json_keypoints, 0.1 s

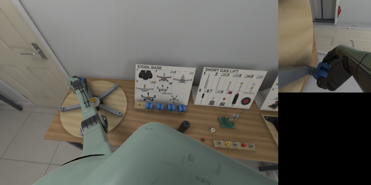R 806 -415 853, 30 -76 -58, 93 36 0, 44, tips 19 22 149, 31 85 150, 7 85 150, -13 51 68. Base. Head -61 54. Camera 66 -64 1625, 29 -51 -81, -87 -49 0
{"arm": {"points": [770.8, -323.4, 922.4, 776.4, -426.5, 853.3, 836.4, -403.1, 853.2], "thumb": [19.3, 21.5, 148.7], "index": [30.6, 84.8, 149.9], "middle": [7.4, 85.2, 149.8], "ring": [-13.4, 51.3, 67.7]}, "base": [0.0, 0.0, 0.000], "head": [-1.059, 0.949]}

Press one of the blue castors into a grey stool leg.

{"arm": {"points": [770.8, -323.4, 922.9, 776.4, -426.5, 853.8, 836.5, -403.0, 853.7], "thumb": [18.3, 21.5, 148.7], "index": [30.6, 85.8, 149.9], "middle": [8.0, 85.7, 149.7], "ring": [-13.4, 50.5, 67.3]}}
